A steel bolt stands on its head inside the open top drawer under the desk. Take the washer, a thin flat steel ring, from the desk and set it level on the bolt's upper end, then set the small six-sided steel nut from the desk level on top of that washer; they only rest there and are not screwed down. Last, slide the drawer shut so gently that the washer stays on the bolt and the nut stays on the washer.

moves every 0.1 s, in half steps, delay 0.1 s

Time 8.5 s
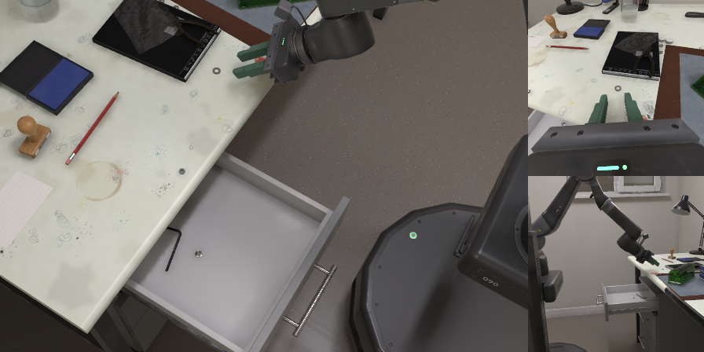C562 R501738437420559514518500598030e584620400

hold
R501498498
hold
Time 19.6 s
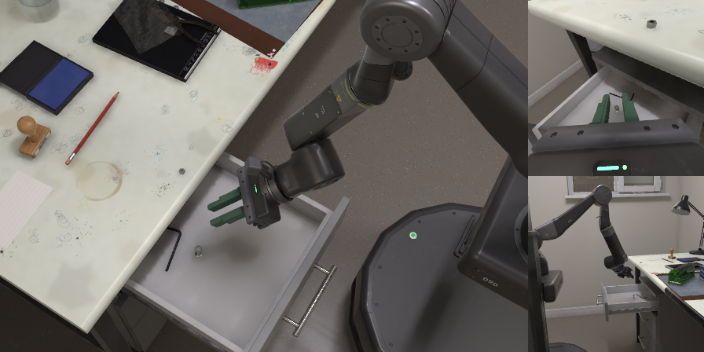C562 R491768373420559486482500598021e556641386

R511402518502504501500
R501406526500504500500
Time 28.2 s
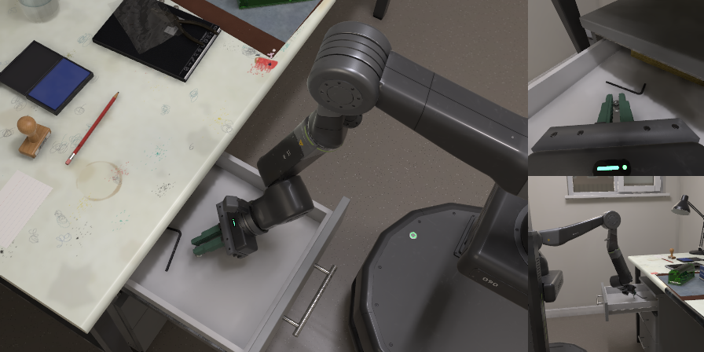C562 R481802369421558481477500597010e542675387

hold
hold
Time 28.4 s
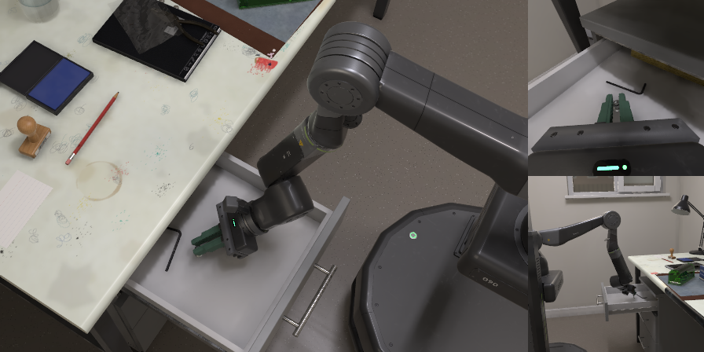C562 R481802369421559481477500597010e542675387

hold
hold
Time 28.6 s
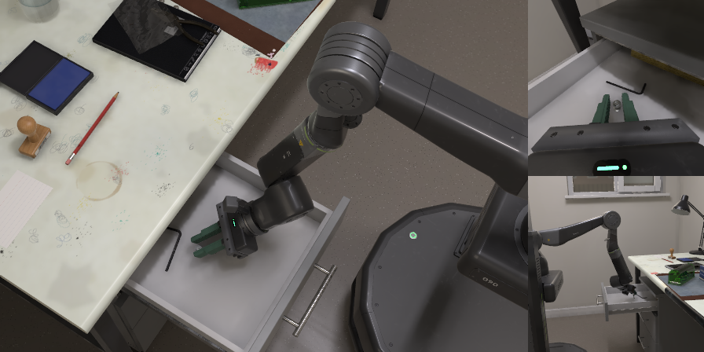C562 R481802369421559481477500597021e542675387

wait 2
R514482498
R531464495
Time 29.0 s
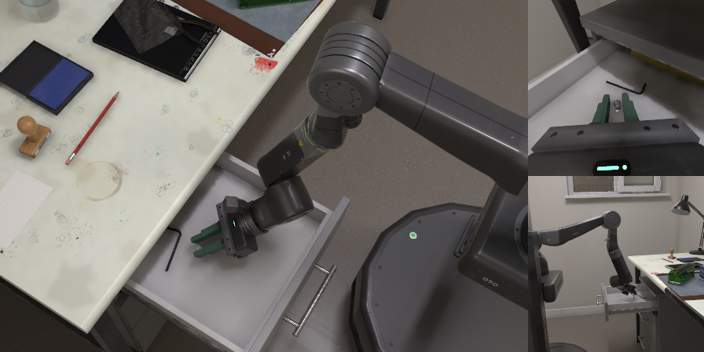C562 R481802369421559481477500597021e542675387

R549456487
R563456475501498498479
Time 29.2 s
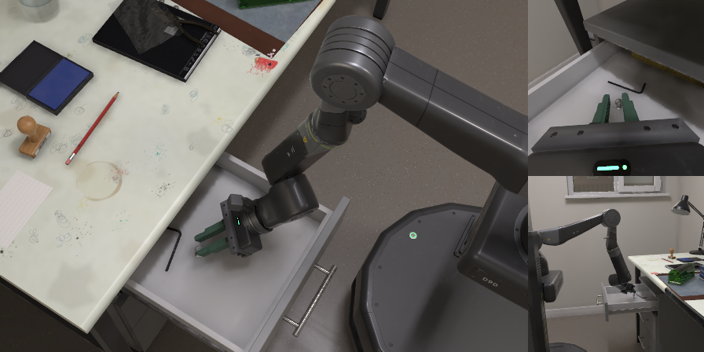C562 R484798369421558481477500597021e543671387

R573456462
R578458455500500497500
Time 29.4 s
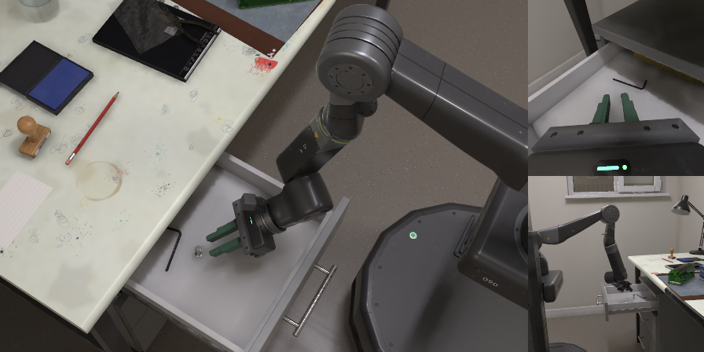C562 R491794366422559481476500597021e544666387

R582464453
R585470456500500497500
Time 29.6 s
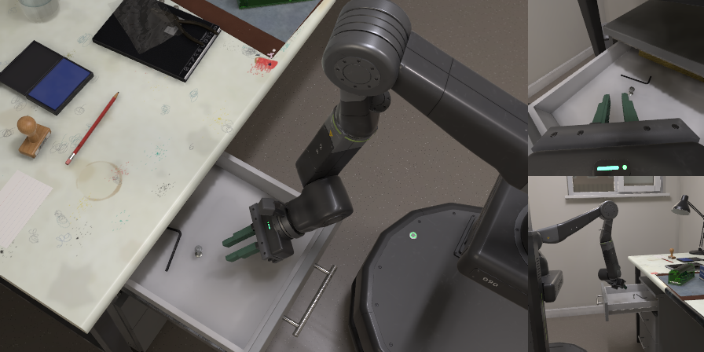C562 R500789361422560481477500597011e545661386

R586476457501500496500
R589480456
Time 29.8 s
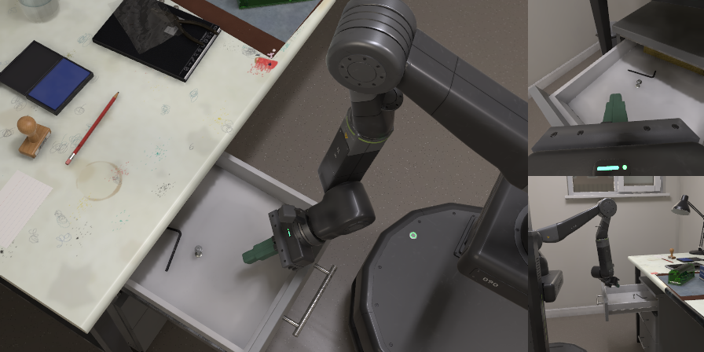C562 R509786356423561482477500597000e546658384

R591488457501500498500
R588496461500500497500
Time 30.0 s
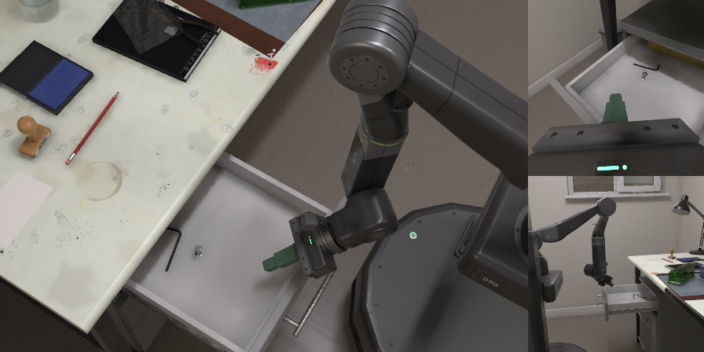C562 R519783351424562482477500597000e546658383

R578512468500500497500
R564530477
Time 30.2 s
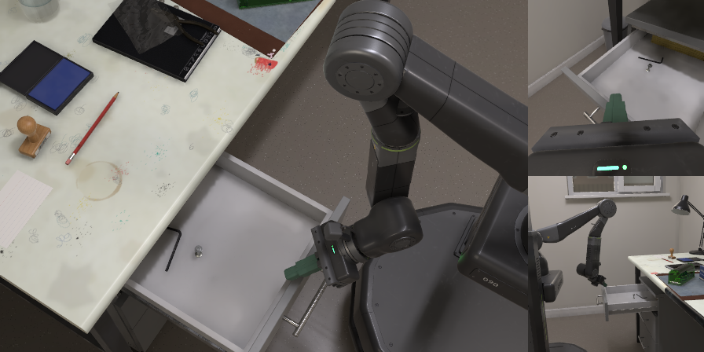C562 R529783347424563482477500597000e544661382

R542548491501500498500
R523556499
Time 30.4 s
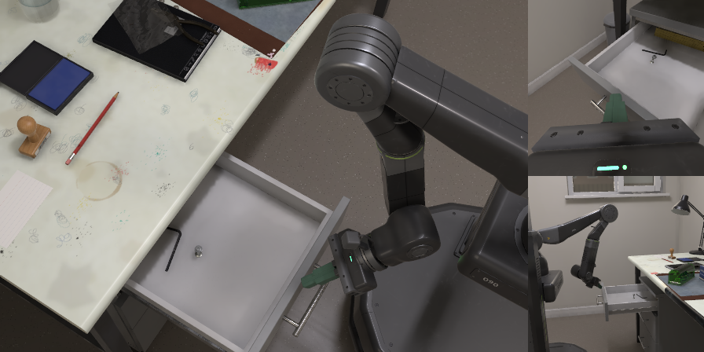C562 R536786345425564482477500597000e542668382

R509548502
R502532504
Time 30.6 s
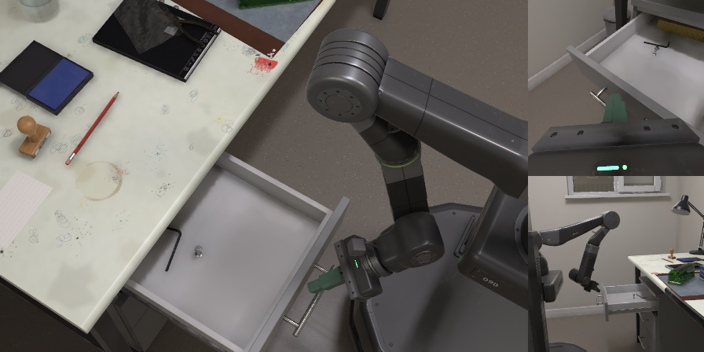C562 R539792344425564483477500597000e540677384

R500516503
hold
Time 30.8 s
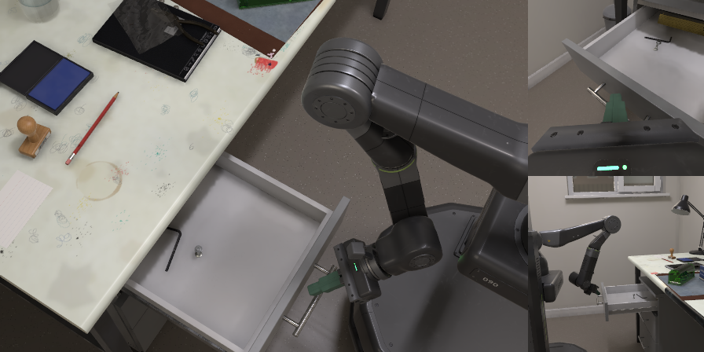C562 R539796345425564483477500597000e540682385

R501500498
hold
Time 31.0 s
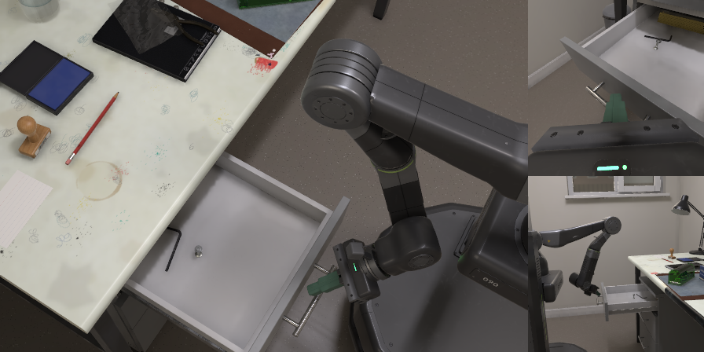C562 R539797345425564483477500597000e540682385

R500500500
R494500501
R489500505498500499500
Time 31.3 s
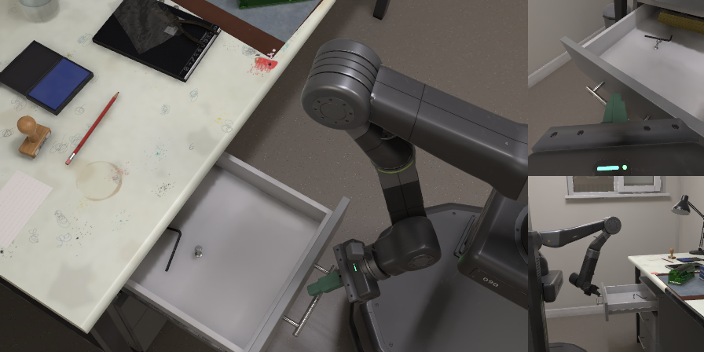C562 R539797345425564483477500597000e540682385

R488500506
R487498508
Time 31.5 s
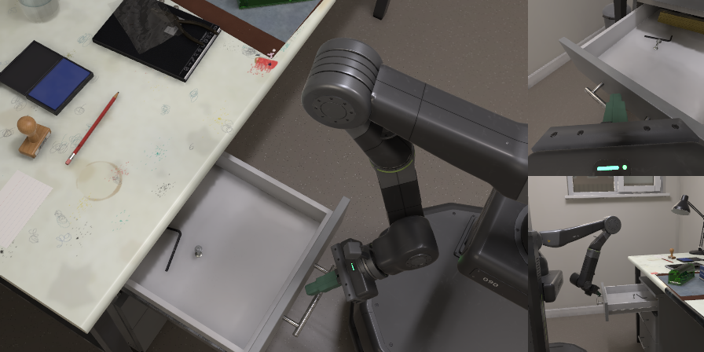C562 R538797346426564482477500597000e540681385

R487498508
R483498510500502503500
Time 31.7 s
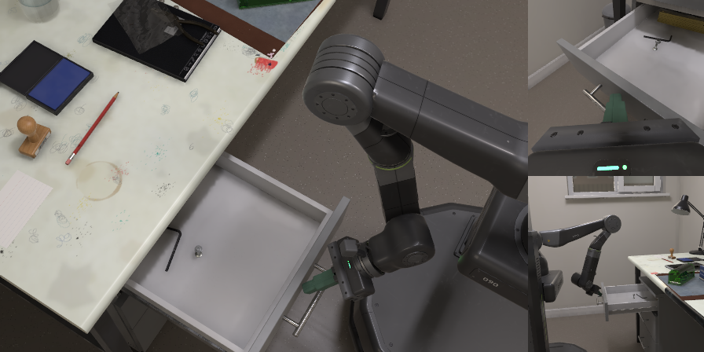C562 R536797346426565482477501597000e540680386

R476498512500504503500
R471498516500504503500
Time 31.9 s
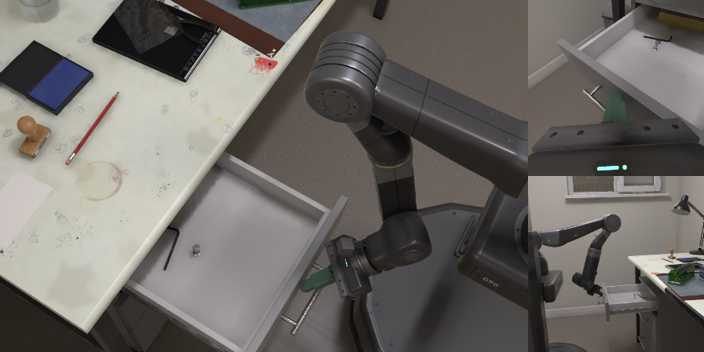C562 R535797347425564482477501597000e541679386

R466498520499504504500
R458500524499506504500
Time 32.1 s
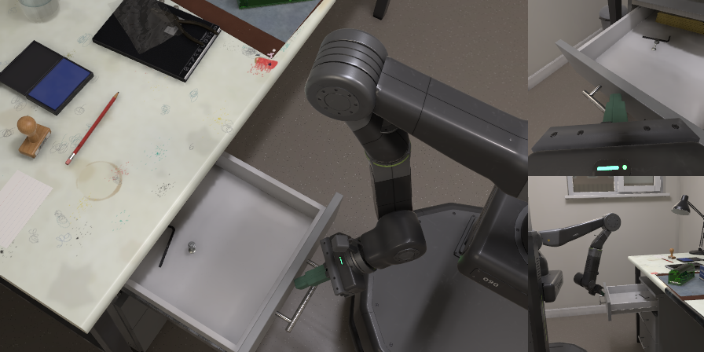C562 R532797349425564483479501598000e541678386

R453500527501506506500
R448500531500506507500
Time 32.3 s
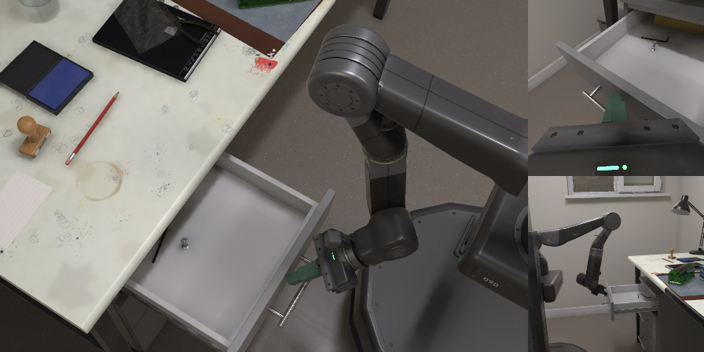C562 R528797351424563484481501598000e541676387

R444498533498508506500
R440498535500508507500
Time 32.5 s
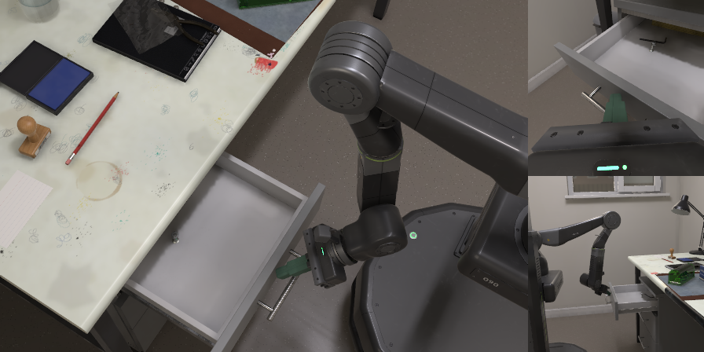C562 R522797355422561486483501598000e542675388

R440498535500508507500
R440498535501508506500
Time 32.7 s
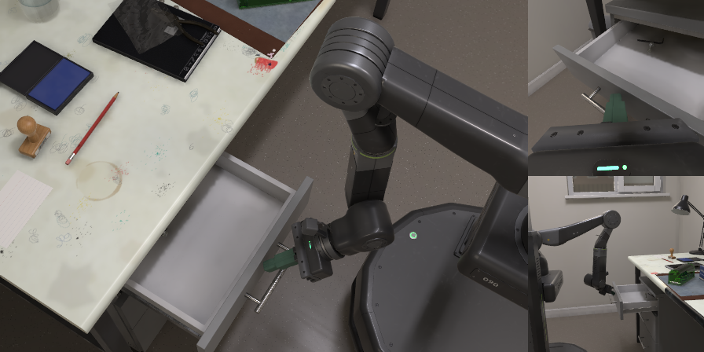C562 R516797358420559488485501599000e542674388

R440498535501508506500
R440498535500508507500
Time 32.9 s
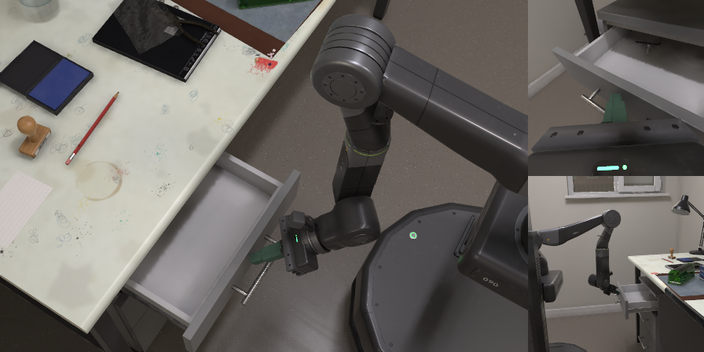C562 R509797362419558490488500599000e543673389

R440500535500508507500
R441500533500508507500
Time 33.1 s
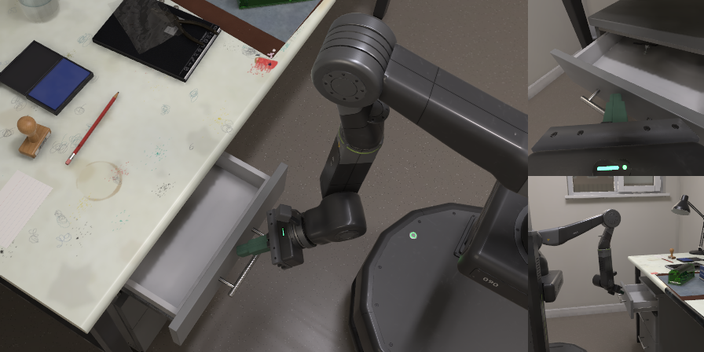C562 R502797366417556492491501600000e543673389

R444498533501508506500
R444498533501508506500
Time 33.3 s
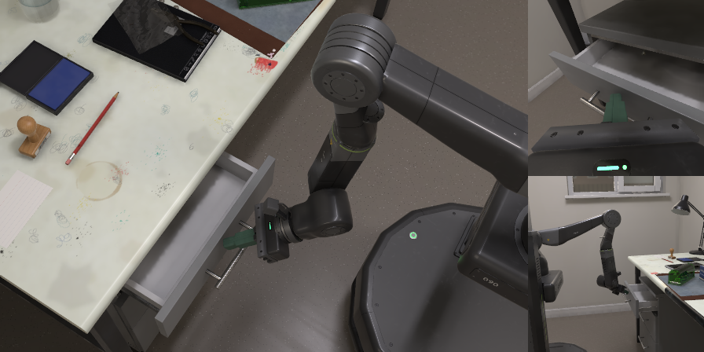C562 R495797370416554495494501600000e543674389

R448498531499508504500
R453498527499506504500
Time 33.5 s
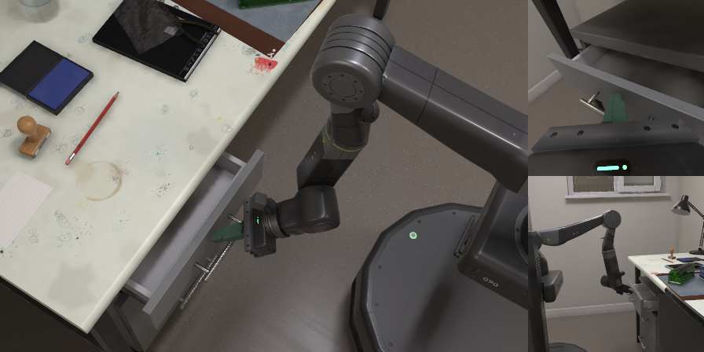C562 R489797374415552497497500600000e543674389

R458498524501506506500
R461500523501504506500
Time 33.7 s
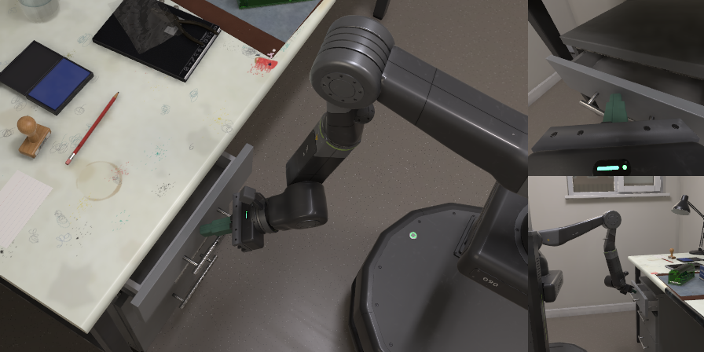C562 R484797377414551499500501600000e543675390

R466500520500504503500
R471500516500504503500
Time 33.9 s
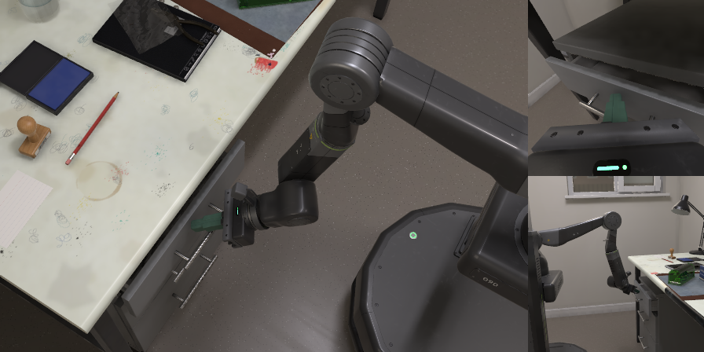C562 R479797380413549501501501600000e542676390

R476498512500504503500
R479498512500502503500
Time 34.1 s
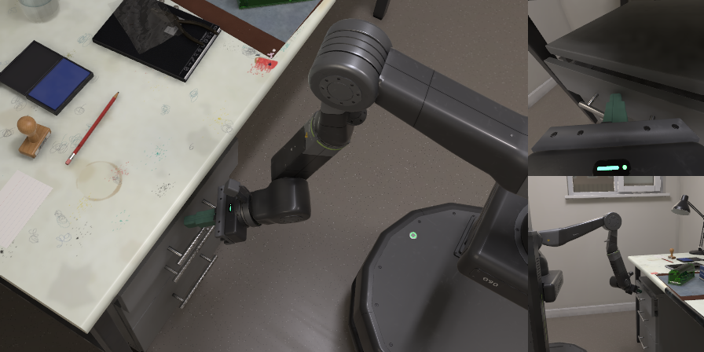C562 R476798381413549502503501600000e542677390

R484498508500502503500
R490498507
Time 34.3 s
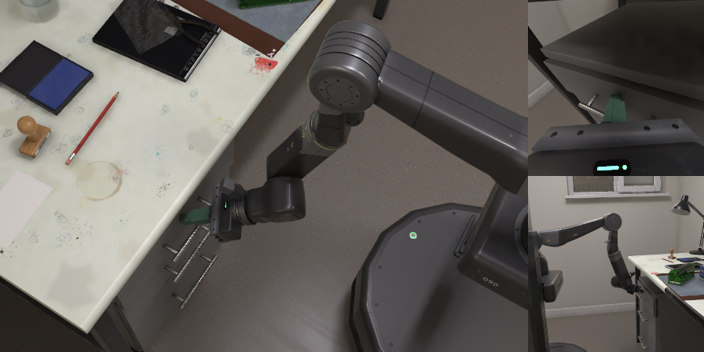C562 R473798383412548503504501600000e542678390

R494498505
R496500502
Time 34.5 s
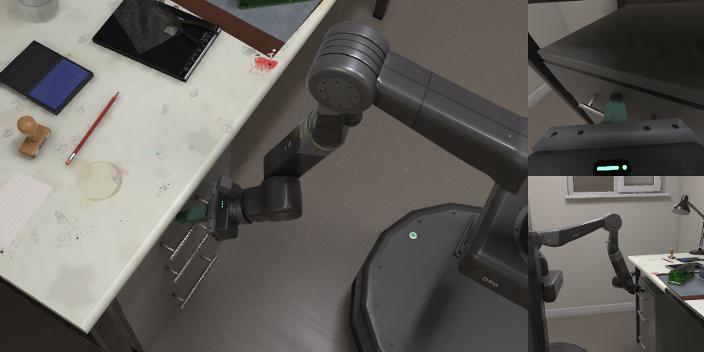C562 R472797384412547504505501600000e542678390

R496500502
R496500502
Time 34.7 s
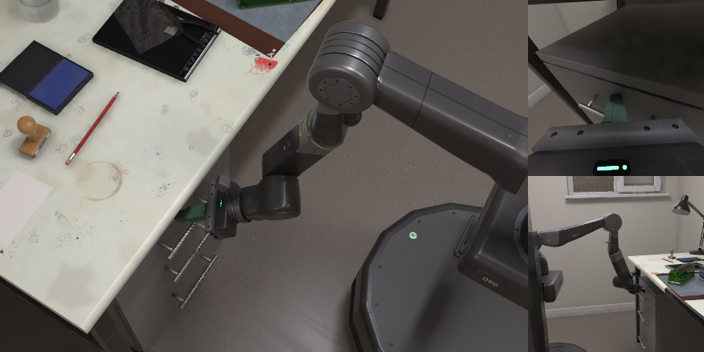C562 R471797384412547504505501600000e542678390

R496500502
hold
hold
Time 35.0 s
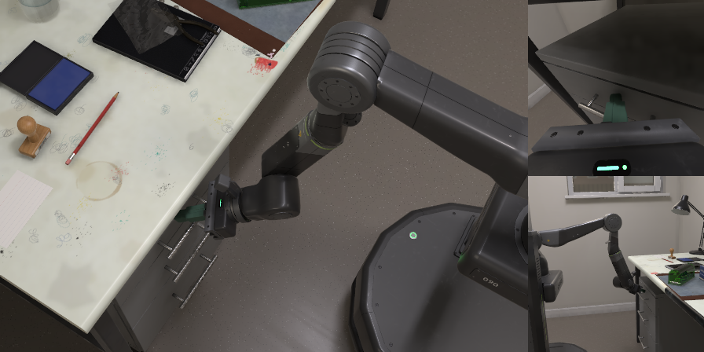C562 R471797384412547504504501600000e542679390

R517494497
R540490492501498498540
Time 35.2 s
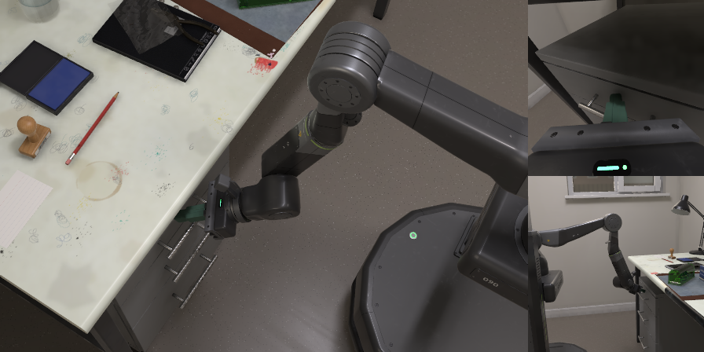C562 R471797384412547504504501600000e542679390

R566484484501494496540
R581482478500488493540
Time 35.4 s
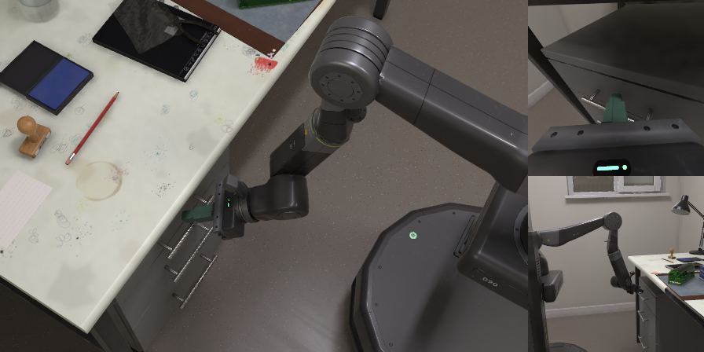C562 R477796383412548503503500600000e543677391

R587482477500486490540
R584482480500486490540
